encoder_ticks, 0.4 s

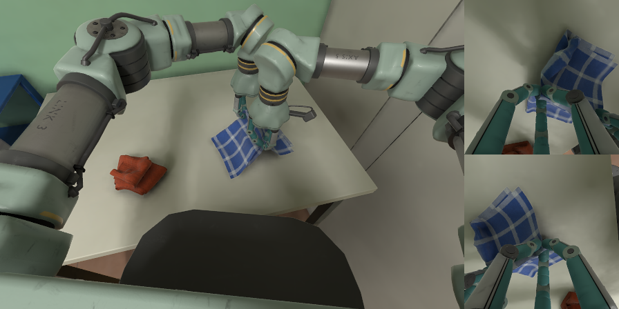R joints 93 21 -93 102 -122 106 85, 473 -48 875, 1 0 -100, -78 62 0, 0, tips 0 -9 147, 7 5 148, -4 6 145. L joints 95 5 -100 63 -113 101 -73, 588 5 872, 0 0 -100, -15 -99 0, 2, tips 0 8 146, 8 -5 146, -8 -5 146. Torso joints 282. Base. Camera 100 6 1309, 60 5 -80, 9 -100 0
3103,2283,995,3203,657,3258,3019,0,0,-9,147,7,5,148,-4,6,145,3132,2107,909,2763,768,3197,1216,2,0,8,146,8,-5,146,-8,-5,146,282,0,0,2048

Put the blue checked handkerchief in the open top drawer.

3110,2282,998,3202,664,3264,3016,40,0,22,126,-29,-17,114,24,-14,117,3141,2105,909,2760,772,3205,1210,33,0,-19,127,-25,15,116,22,13,117,282,0,0,2048
